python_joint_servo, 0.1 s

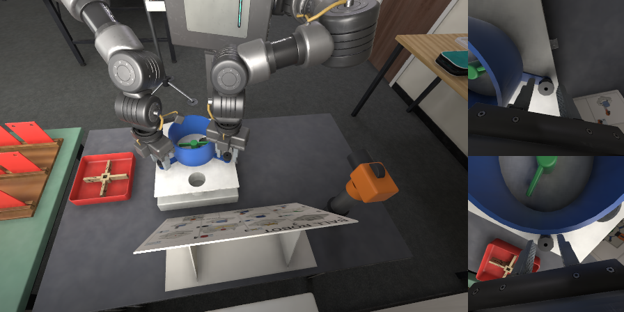R joints 110 -1 -134 81 -49 27 -159, 583 -76 128, 0 0 -100, 47 88 0, 40. L joints 100 14 -109 96 -73 8 163, 522 113 128, 0 1 -100, 15 99 1, 40. Torso joints 714. Base. Camera 906 170 667, -58 -5 -81, -16 99 5
right.servo_j([1.922, -0.011, -2.341, 1.405, -0.849, 0.465, -2.768])
right.gripper.move(0.040)
left.servo_j([1.753, 0.244, -1.900, 1.684, -1.277, 0.143, 2.850])
left.gripper.move(0.040)
torso.move(0.714)
base.move(0.000, 0.000, 0.000)

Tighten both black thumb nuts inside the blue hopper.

right.servo_j([1.920, -0.007, -2.335, 1.408, -0.855, 0.461, -2.744])
right.gripper.move(0.000)
left.servo_j([1.753, 0.250, -1.901, 1.690, -1.269, 0.138, 2.825])
left.gripper.move(0.000)
